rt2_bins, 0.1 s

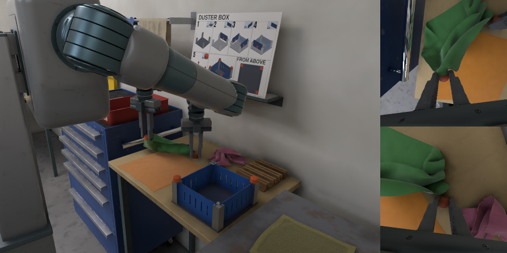R 569 133 868, 0 0 -100, 87 -50 0, 25. L 390 248 962, 0 0 -100, 43 -90 0, 25. Base. Camera -95 -774 1428, 54 77 -36, 82 -57 1

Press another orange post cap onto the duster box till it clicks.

0 127 127 133 128 128 128 225 128 128 128 128 128 128 225 128 128 128
